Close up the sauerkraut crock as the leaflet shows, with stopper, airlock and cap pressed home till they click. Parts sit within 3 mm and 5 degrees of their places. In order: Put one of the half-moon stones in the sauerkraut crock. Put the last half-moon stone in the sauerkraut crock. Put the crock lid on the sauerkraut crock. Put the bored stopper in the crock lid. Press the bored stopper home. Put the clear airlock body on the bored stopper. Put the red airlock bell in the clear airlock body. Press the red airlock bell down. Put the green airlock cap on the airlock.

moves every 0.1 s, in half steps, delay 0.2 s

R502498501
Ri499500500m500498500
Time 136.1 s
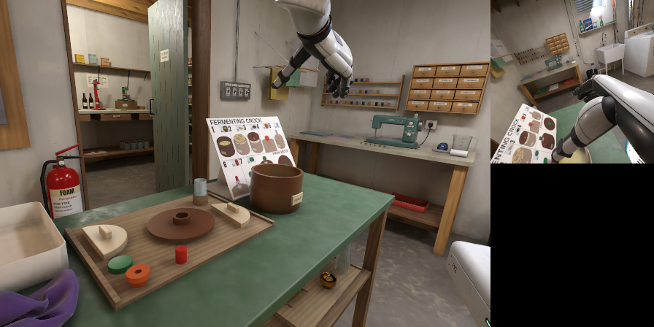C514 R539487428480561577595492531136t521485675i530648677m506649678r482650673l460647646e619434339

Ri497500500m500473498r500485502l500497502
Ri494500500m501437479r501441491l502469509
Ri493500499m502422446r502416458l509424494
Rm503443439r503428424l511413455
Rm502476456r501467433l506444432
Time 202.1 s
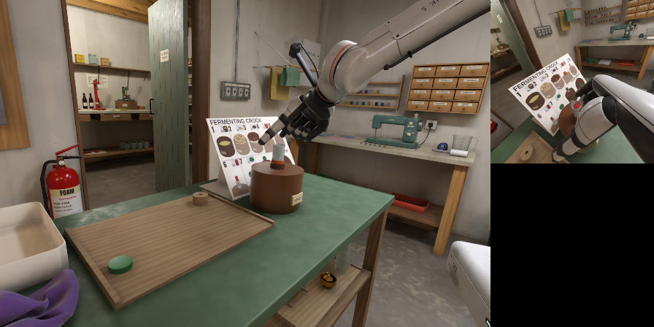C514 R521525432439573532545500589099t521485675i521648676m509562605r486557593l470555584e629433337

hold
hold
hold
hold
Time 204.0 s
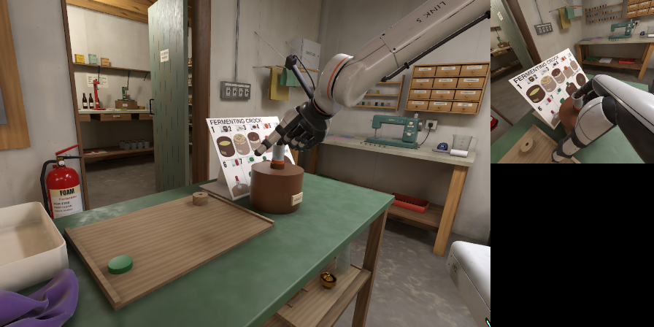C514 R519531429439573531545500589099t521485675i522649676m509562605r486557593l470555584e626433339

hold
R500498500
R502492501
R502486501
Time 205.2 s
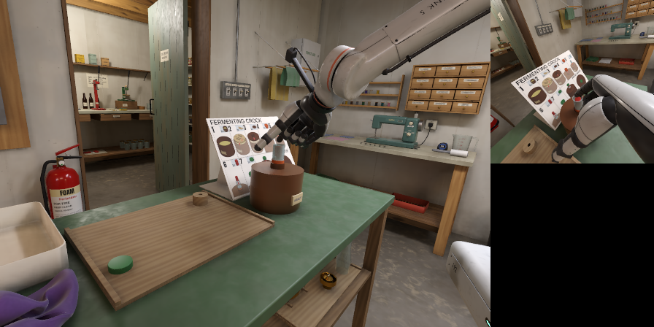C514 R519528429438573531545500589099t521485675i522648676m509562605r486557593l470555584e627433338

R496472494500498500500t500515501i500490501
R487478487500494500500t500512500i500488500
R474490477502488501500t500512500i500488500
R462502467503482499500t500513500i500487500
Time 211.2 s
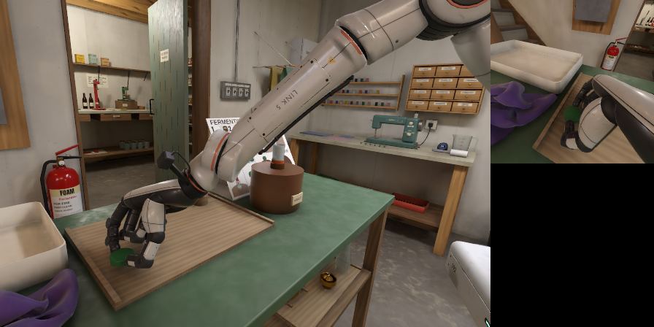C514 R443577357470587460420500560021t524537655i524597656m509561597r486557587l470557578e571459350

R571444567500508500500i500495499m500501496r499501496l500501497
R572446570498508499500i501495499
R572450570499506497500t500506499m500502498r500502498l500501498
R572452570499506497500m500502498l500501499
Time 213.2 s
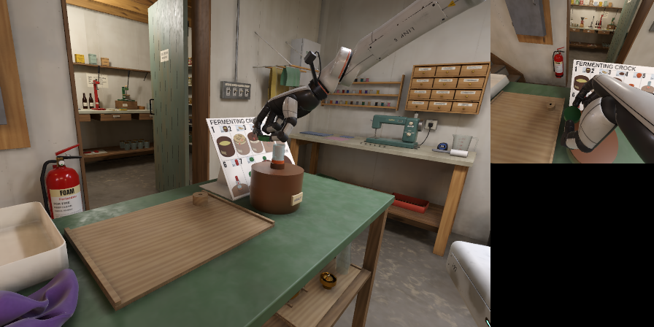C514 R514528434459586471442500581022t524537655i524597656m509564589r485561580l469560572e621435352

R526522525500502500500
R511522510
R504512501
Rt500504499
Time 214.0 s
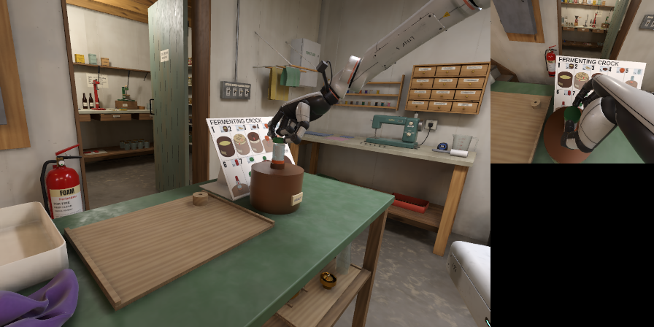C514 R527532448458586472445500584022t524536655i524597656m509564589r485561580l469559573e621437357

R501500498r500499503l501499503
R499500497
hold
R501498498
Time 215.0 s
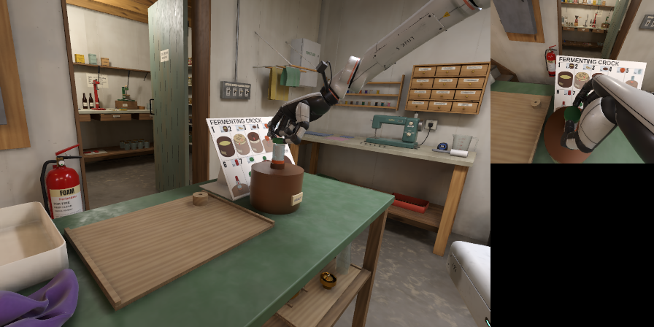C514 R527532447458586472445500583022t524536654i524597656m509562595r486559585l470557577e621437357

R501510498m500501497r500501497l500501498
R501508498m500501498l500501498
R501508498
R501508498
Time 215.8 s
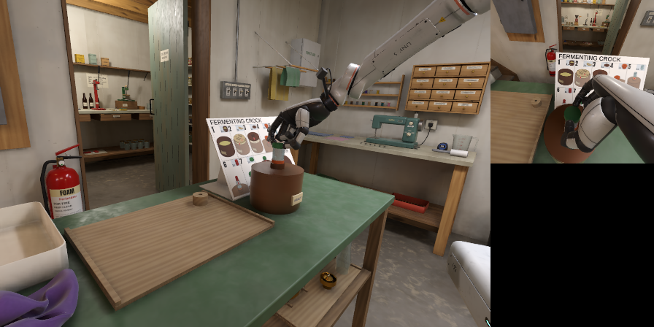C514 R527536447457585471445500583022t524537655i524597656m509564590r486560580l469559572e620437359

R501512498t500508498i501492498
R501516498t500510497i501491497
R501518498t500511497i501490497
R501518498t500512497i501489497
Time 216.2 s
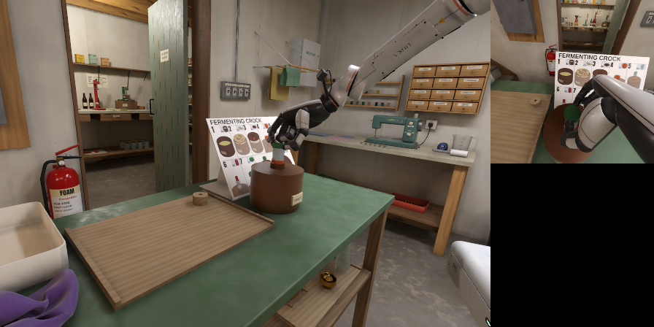C514 R527537447457585471445500584022t525537654i524596655m509564589r486561580l469559572e620437359

R501518498t500513497
hold
R500500500500500500500
hold
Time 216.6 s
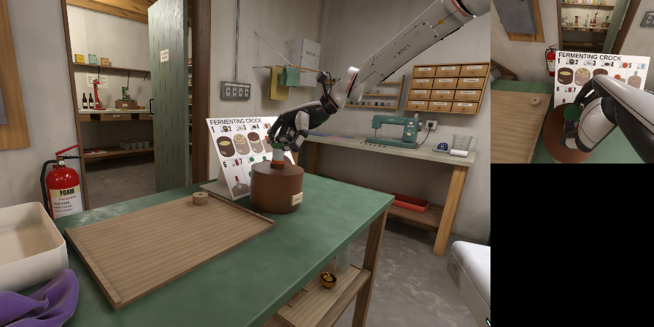C514 R526538447456585472445500583021t525537654i524595654m509564589r486561580l469559572e620438360

R501502498
hold
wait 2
R503502499498500499500t500511496i501490497
R503500499t500505499i501496499
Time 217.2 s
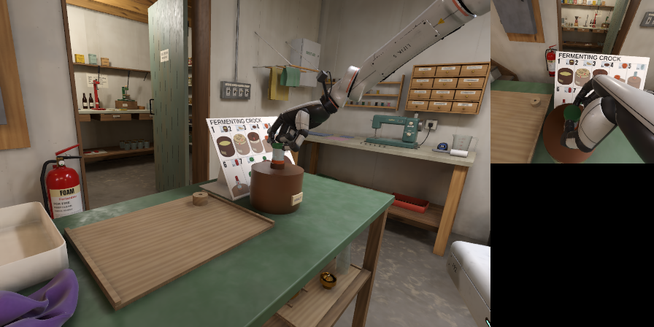C514 R527538447456586472445499583021t525537655i524596655m509564589r486561580l469559572e620437359

Rt500499500i500500501
Rt500499500i500501500
Rt500498500i500501500
R501498498t500498500i500502500
R501486498t499496502i499504502m500500501r500500501l500500501
R503470499t496491511i497511514m500499507r500500504l500500504
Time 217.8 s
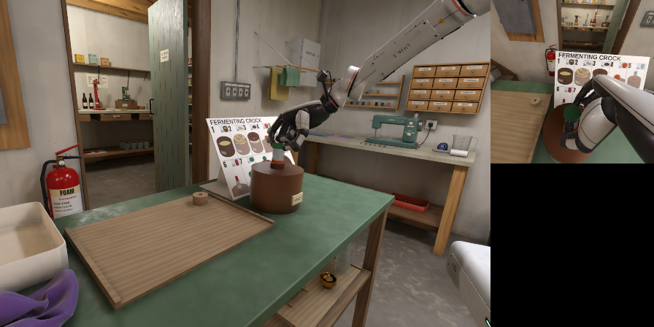C514 R527537448457585471445500584024t525535655i524597656m509564589r486561580l469559572e620437359

R514458496t497489518i498510519m500499508r500498505l501497507
R529452495t498492517i499505514m500500508r500497509l501498504
R553452492t500495510i500503507m500500508r500498506l501497507
R577458489t500496504m500499507r499501505l501499506
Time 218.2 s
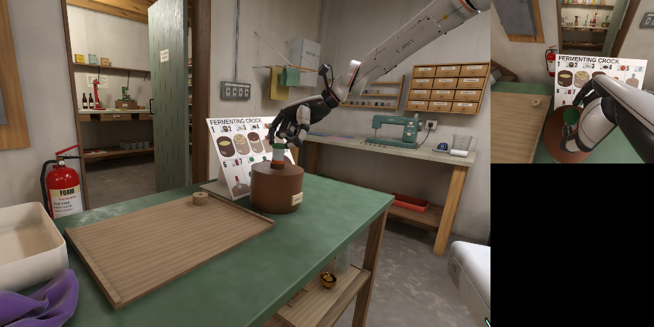C514 R528532447457585471445500584038t522526666i521609670m509563595r486560583l468558576e621437357

R588464488i500503501m500498506r500500503
R584470487t500499500r500500503
R571476489
R555478493m500500501r500499502
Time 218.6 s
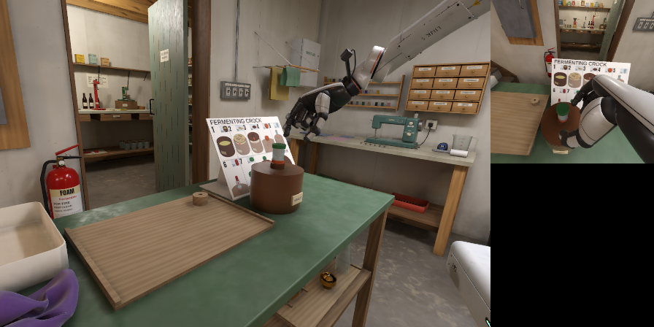C514 R543523446456585472446499584046t522520676i521612677m509562604r486559591l469556583e628434348

R537484495
R525490495
R511494497
hold
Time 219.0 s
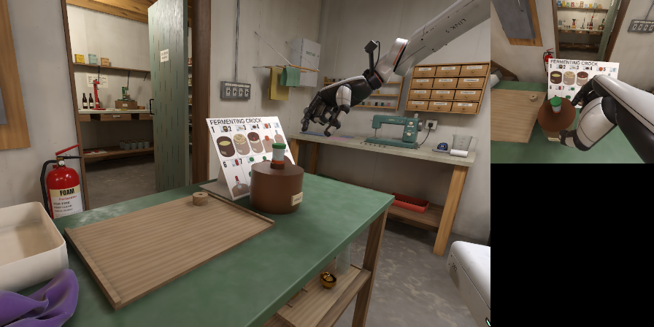C514 R554519444456585472446499584045t522520676i521612676m509561605r486558593l470556584e631433342

hold
hold
hold
hold
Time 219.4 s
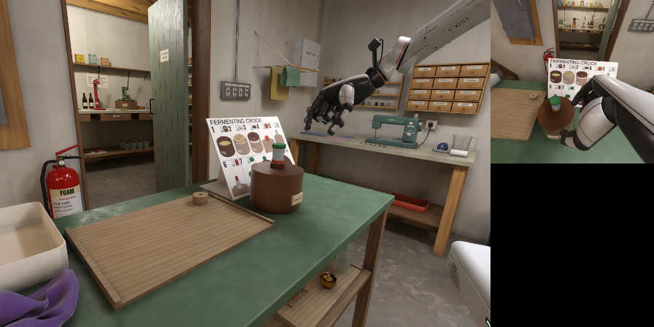C514 R556518444456585471445500584045t522520676i521612676m509562606r486557593l470556584e631433342

hold
hold
hold
hold
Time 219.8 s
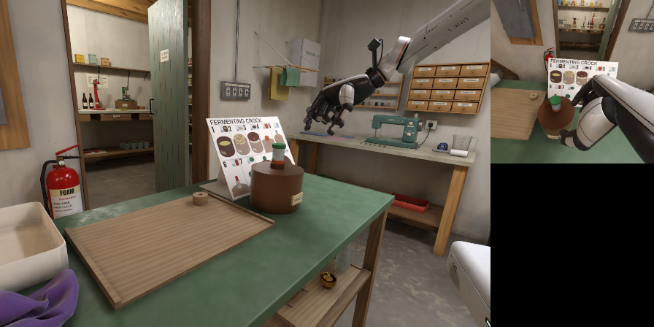C514 R556518444457585471445500583045t522520676i521612676m509562606r486557593l470556584e631433342

hold
hold
hold
hold
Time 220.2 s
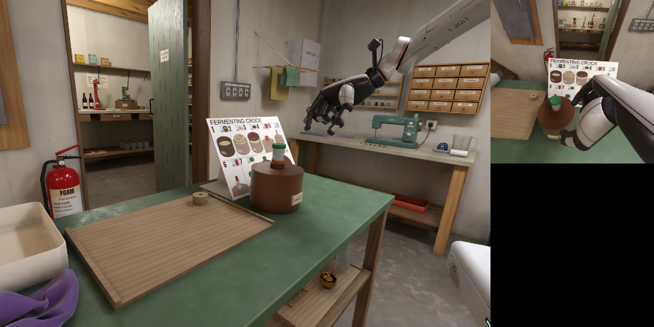C514 R556518444457585471445500583045t522520676i521612676m509562606r486557593l470556584e631433342

done
